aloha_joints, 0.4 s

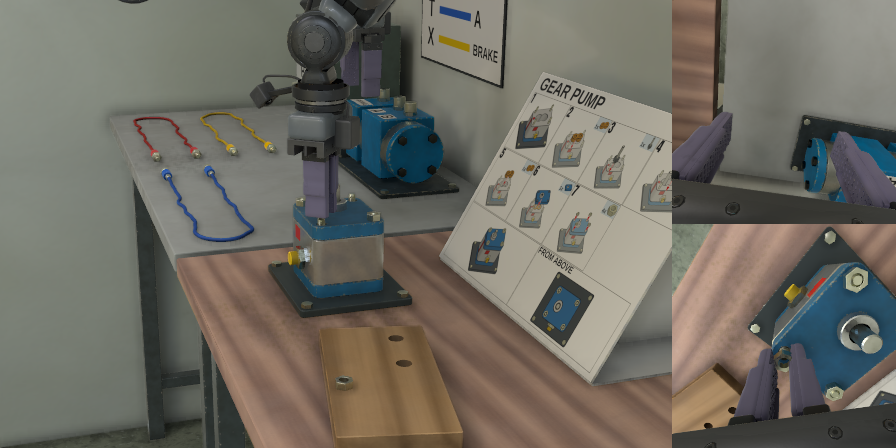R joints 50 24 -100 93 -63 -37 -168, 306 -85 132, 0 0 -100, 63 77 0, 16. L joints 8 0 6 90 -3 -98 -2, 479 282 215, 0 0 -100, 0 100 0, 94. Torso joints 745. Base. Camera -37 -1259 500, 28 91 -31, 96 -29 0
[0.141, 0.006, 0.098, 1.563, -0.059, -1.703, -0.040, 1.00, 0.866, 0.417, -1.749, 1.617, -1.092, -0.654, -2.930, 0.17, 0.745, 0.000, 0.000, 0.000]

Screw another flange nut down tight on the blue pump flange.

[0.140, 0.006, 0.098, 1.563, -0.059, -1.703, -0.040, 1.00, 0.901, 0.397, -1.819, 1.599, -1.043, -0.622, -2.915, 0.00, 0.745, 0.000, 0.000, 0.000]
